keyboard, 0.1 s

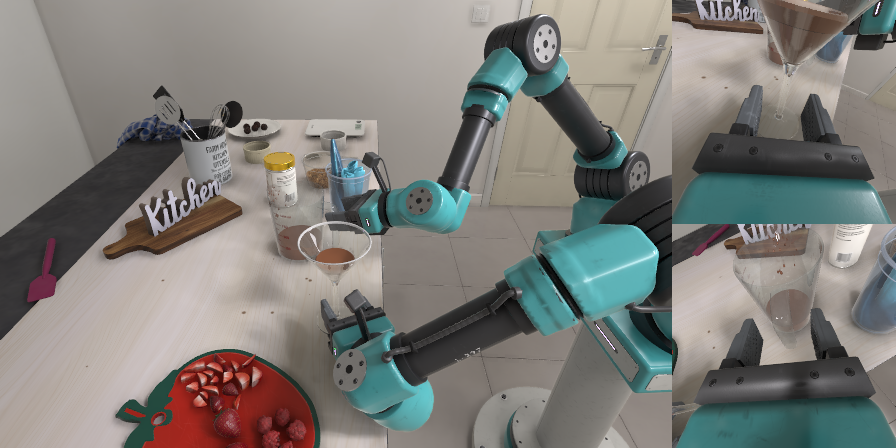R 3 444 723, -83 34 45, 48 0 88, 60. L 1 508 518, -38 3 92, 92 0 38, 49. Camera 572, -1 54 84, 100 2 0

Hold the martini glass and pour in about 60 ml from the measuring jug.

R> d16 r12 s4 L> d7 r8 s17
